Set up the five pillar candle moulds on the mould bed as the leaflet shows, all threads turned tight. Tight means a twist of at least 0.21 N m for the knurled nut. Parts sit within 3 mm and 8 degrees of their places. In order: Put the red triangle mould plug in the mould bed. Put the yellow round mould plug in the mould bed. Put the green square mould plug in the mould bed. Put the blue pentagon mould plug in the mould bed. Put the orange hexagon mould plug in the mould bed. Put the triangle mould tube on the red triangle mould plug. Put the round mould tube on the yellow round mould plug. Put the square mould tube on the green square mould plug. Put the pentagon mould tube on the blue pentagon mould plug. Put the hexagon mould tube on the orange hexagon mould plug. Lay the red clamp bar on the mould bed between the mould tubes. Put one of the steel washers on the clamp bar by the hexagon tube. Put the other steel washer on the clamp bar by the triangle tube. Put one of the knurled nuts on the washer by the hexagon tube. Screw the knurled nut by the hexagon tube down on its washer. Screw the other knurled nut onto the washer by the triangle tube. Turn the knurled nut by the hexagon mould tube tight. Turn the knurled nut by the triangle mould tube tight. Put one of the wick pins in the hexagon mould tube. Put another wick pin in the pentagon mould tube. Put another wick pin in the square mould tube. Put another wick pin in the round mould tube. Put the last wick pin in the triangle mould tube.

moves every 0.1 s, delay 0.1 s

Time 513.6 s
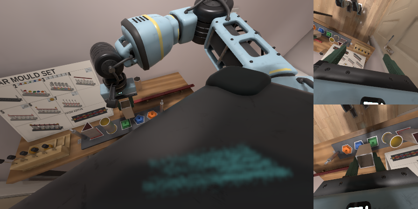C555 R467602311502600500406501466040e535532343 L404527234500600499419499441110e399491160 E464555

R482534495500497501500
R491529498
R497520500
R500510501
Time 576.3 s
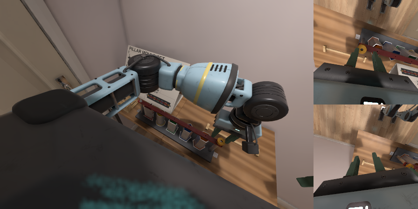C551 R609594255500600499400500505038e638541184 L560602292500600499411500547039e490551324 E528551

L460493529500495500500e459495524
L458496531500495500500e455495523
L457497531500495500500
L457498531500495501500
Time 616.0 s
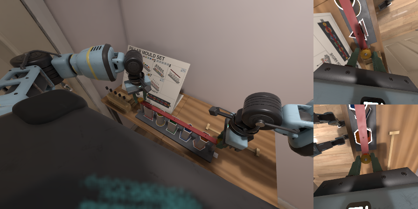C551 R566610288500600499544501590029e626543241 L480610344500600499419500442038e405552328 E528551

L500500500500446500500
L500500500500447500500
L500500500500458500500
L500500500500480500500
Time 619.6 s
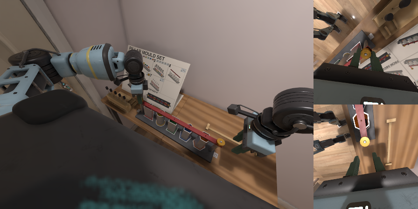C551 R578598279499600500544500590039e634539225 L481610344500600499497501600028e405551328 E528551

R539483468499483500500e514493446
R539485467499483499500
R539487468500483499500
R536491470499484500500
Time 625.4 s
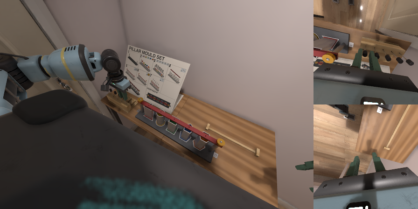C551 R604590257499600499505501600039e639540188 L456612350500600500417500555013e388549316 E528551

hold
L500493500
L500480500
L500465501
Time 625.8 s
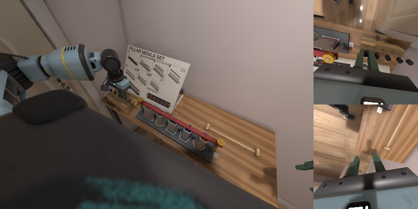C551 R604590257499600499505501600039e639540188 L456610350500600499417500555013e388548315 E528551

L500454500
L502453499
L507461496
L515469492
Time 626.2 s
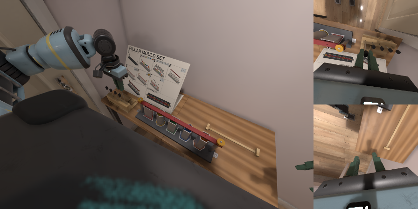C551 R604590257499600499505501600039e639540188 L457591350500600500417500555013e389544317 E528551

L525473486e517489513
L535478481e523489517
L542483477e530490520
L545489474e535492521
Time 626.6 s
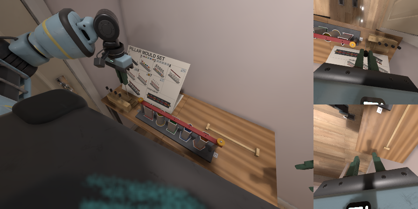C551 R604590257499600499505501600039e639540189 L469580344500600500417500555013e399541324 E528551

L546491474e537492520
L546495473e541493519
L546496473e543493517
L547497473e546492514
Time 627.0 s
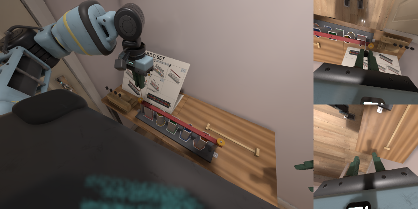C551 R604590257499600499505501600039e639540188 L490577332499600500417500555013e417537333 E528551

L547499474500499499500
L546500474
L546503473
L546503473
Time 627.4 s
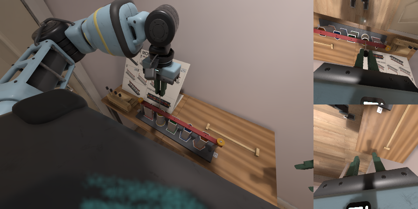C551 R604591257499600499505501600039e639540189 L511577320500600500416500554013e440535337 E528551

L546503474
L547504474501501499500e551495495
L546504474e549495491
L546505474e549498488
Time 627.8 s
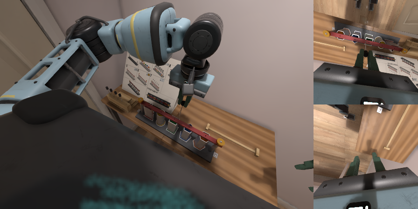C551 R604590257499600499505501600039e639540188 L531578308500600500417500555013e463533335 E528551

L545506474e547500485
L540508476e542502484
L533506481
L522508488
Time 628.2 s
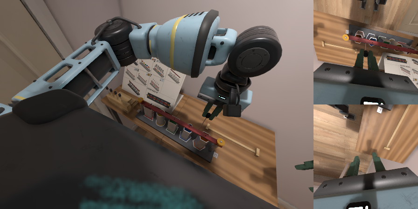C551 R604590257499600499505501600039e639540189 L550581298500600500417500555013e481533328 E528551

L510509494
L503506498
hold
L500501500
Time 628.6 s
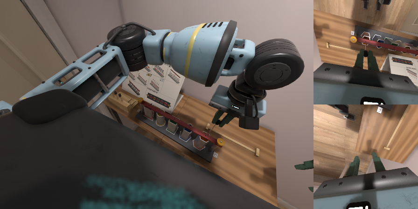C551 R604590257499600499505501600039e639540189 L555584295501600500417500555013e484535327 E528551

hold
L500500500
L500501500
L500504501
L499505501
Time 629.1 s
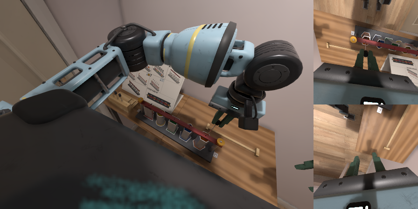C551 R604590257499600499505501600039e639540189 L555585295501600500417500555013e484535327 E528551

L499505501
L500504500
L500504500
hold
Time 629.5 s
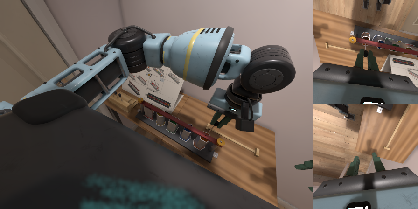C551 R604590257499600499505501600039e639540189 L555587295501600500417501555013e484536327 E528551

L500501500
hold
hold
L500511500
L500523500
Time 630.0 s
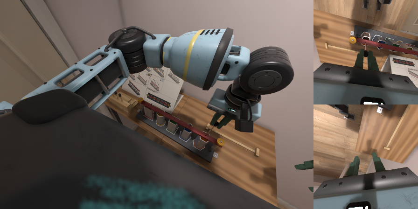C551 R604590257499600499505501600039e639540189 L555589296501600500417500555013e484538327 E528551

L500532500
L500534500
L499531500e499514501
L500524500e499510501
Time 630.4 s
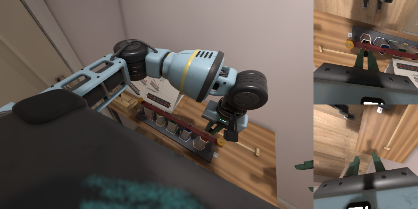C551 R604590257499600499505501600039e639540188 L554603295501600500417500555013e484545328 E528551

L500517500e499508500
L500513500e499507500
L500512500e499506500
L500512500
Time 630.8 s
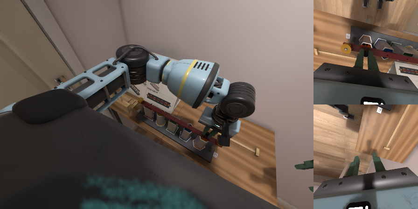C551 R604591257499600499505501600039e639540189 L554610295501600500417501555013e484549328 E528551

L500506500
hold
hold
L500501499500500500510
L500501499500500500509
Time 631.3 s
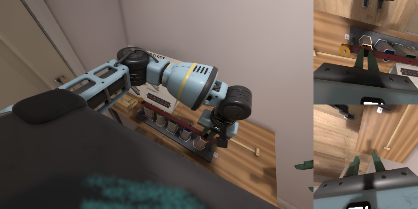C551 R604590257499600499505501600039e639540189 L554611295501600500416501555013e484549327 E528551

hold
hold
L500498500
L499490501
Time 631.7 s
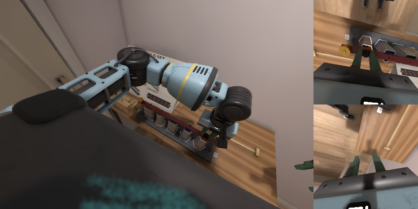C551 R604590257499600499505501600039e639540189 L554611295501600500417501555022e484549327 E528551

L497481502
L489481507
L480485513
L468488519
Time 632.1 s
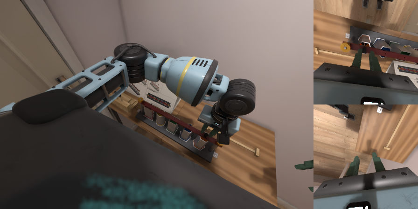C551 R604591257499600499505501600039e639540189 L551604297501600500417501555022e479546330 E528551

L460491523e457493517
L456494525e452494515
L455495526e450496512
L456496526e449498509
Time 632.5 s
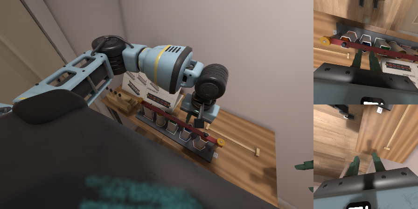C551 R604590257499600499505501600039e639540188 L533600307501600501417501555022e458543336 E528551

L456499526499499501500e449500505
L456499526e449500501
L455499526e449500498
L455501525e450501495
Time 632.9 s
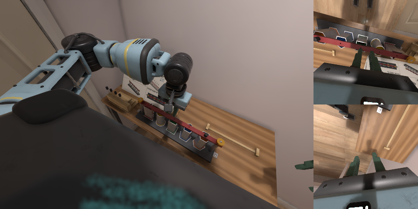C551 R604590257499600499505501600039e639540189 L513600319501600500416501554022e435543337 E528551

L455501526e450501491
L456500526e453500488
L455501526e455501485
L456502526e458502483
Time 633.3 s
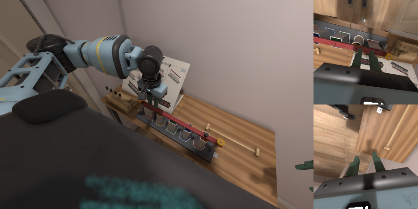C551 R604590257499600499505501600039e639540188 L493600330501600500416501554022e413544332 E528551

L456502526
L456503526500500501500
L455503526
L455504526
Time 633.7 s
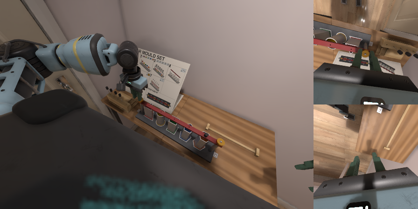C551 R604590257499600499505501600039e639540188 L473601342500600500416500555022e397545323 E528551

L456504525
L460504523
L466505520500500501500
L476507515
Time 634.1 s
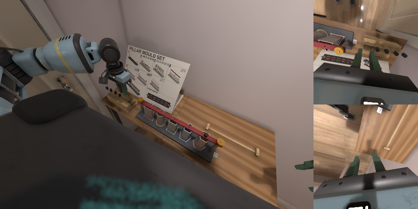C551 R604590257499600499505501600039e639540188 L455603352500600500416500554022e387546315 E528551

L485507509
L493505504
hold
L500500500
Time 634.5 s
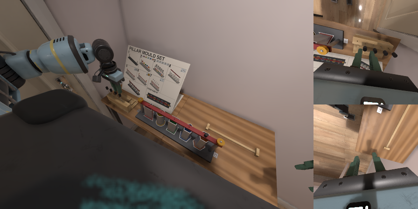C551 R604590257499600499505501600039e639540188 L449605356499600500416500555022e385547313 E528551

hold
L500501500
L501510499
L501518498
L500517499
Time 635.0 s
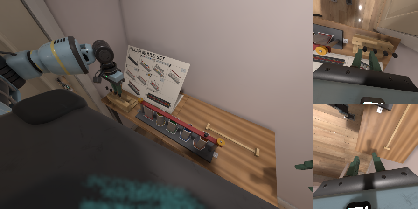C551 R604590257499600499505501600039e639540189 L449608355499600499416500554022e385548313 E528551

L500512500
L500506500
L500502500
hold
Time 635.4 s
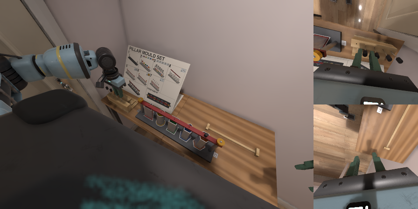C551 R604590257499600499505501600039e639540189 L449613355499600500416500555022e385548313 E528551

hold
L500500500500500500485
hold
hold
hold
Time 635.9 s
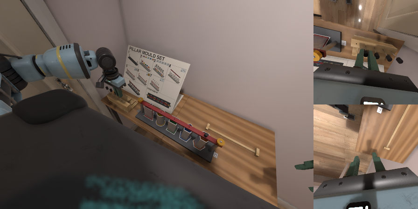C551 R604590257499600499505501600039e639540189 L449613355499600500416500555013e385548313 E528551

L500492500
L500479500e500492500
L500465500
L500455500
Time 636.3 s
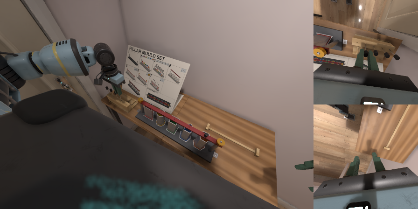C551 R604590257499600499505501600039e639540188 L449604355499600500416500555013e385546313 E528551

L502455499
L507462497499500500500
L516470492
L527475485
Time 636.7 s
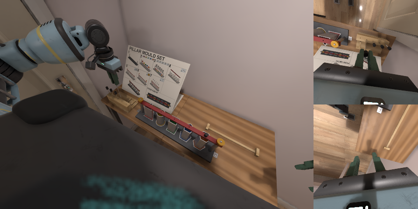C551 R604590257499600499505501600039e639540188 L452587354500600499416500554013e387542315 E528551

L536480480e520488516
L542485477
L546489475
L547492473
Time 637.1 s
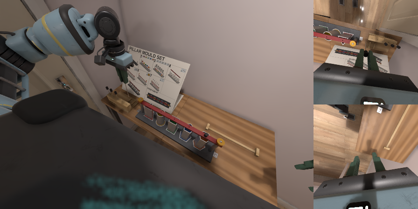C551 R604591257499600499505501600039e639540189 L470579344499600500416500554013e398538323 E528551

L547494473500500499500
L547496474
L547498474e542490517
L548500474e545490515
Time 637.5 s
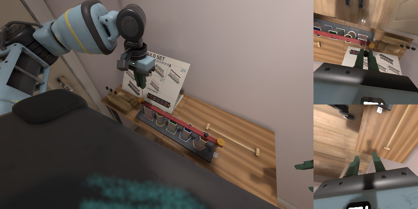C551 R604590257499600499505501600039e639540188 L491577332500600500416500555013e415534332 E528551

L547500474e547492512
L547500473e548493509
L546503474e549495506
L547504474e551496503
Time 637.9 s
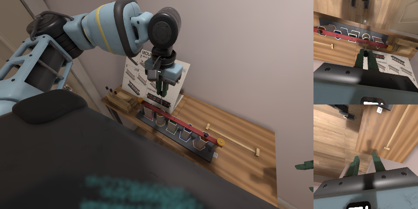C551 R604590257499600499505501600039e639540189 L512578321500600499416500554013e437531336 E528551

L548504474501501499500
L546505474
L541506476500500499500
L534506481
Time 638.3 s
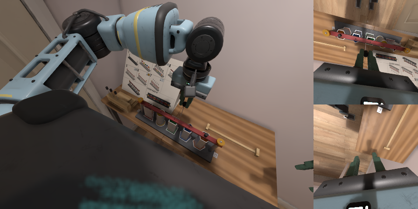C551 R604590257499600499505501600039e639540189 L532580309500600500416500555013e460530335 E528551

L523507487
L511509494
L503507498
L500503500
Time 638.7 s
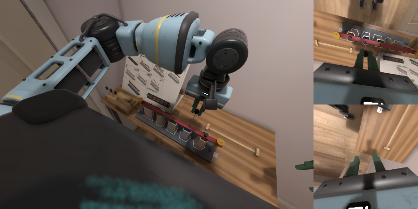C551 R604590257499600499505501600039e639540188 L539583306501600500416501555013e467532333 E528551

hold
L500500500
hold
L500501500
L500504501
L500506500
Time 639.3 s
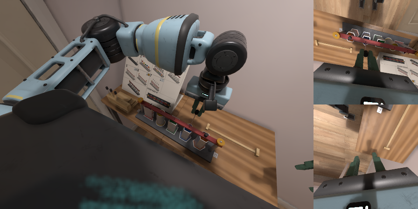C551 R604590257499600499505501600039e639540188 L539584306501600500416501555013e467533334 E528551

L499505500
L499504500e499498500
L500504501
L500503500
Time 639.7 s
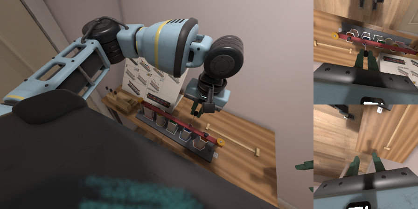C551 R604590257499600499505501600039e639540188 L539586306501600500416501555013e466533334 E528551

hold
L500500500
hold
hold
L500511500
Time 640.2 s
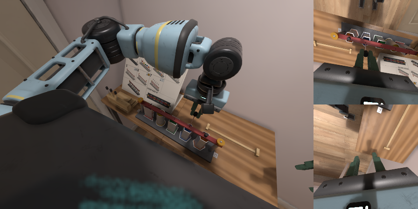C551 R604590257499600499505501600039e639540188 L539587306501600500416501555013e466533334 E528551

L500523500
L500531500
L500533500
L500531500
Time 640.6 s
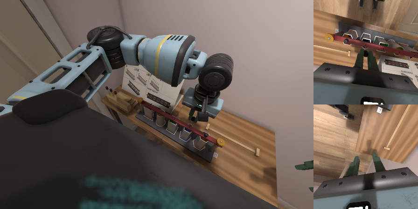C551 R604590257499600499505501600039e639540188 L539599306501600500416501555013e467540334 E528551

L500525500
L500518499
L500513499
L500512500
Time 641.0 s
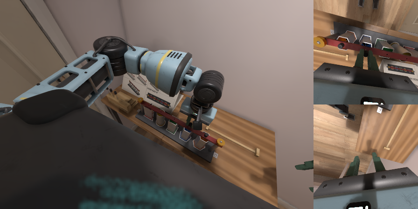C551 R604590257499600499505501600039e639540188 L539608305501600500416501555013e467545334 E528551

L500511500e501502500
L500506500
hold
hold
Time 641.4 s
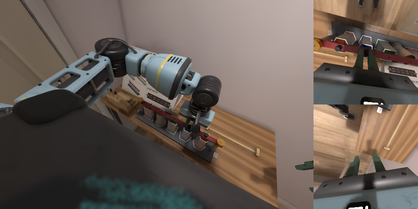C551 R604590257499600499505501600039e639540188 L539611305501600500416501555013e467546334 E528551

L500500500500500500510
L500500500500500500509
hold
hold
L499495500
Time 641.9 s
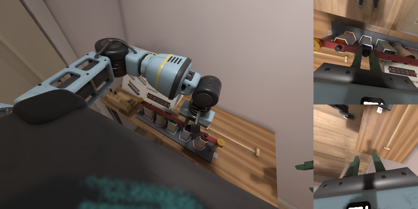C551 R604590257499600499505501600039e639540188 L539611305501600500416501555022e467546334 E528551

L498486501
L493481505
L484483510
L472486516
